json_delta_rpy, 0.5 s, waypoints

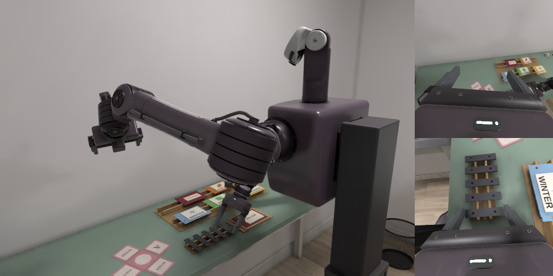R 348 92 26, 0 62 -78, 100 0 0, 90. L 400 471 420, 78 -29 -56, -30 -95 8, 110. Base. Camera -410 780 648, 76 -61 -25, -63 -77 -3

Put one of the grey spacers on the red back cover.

{"right": {"position": {"x": 0.1, "y": -4.6, "z": 29.3}, "rotation": {"roll": -0.6, "pitch": 0.1, "yaw": 0.0}, "grip": 0.78}, "left": {"position": {"x": 0.0, "y": -0.1, "z": 0.0}, "rotation": {"roll": 0.1, "pitch": 0.0, "yaw": 0.0}}}
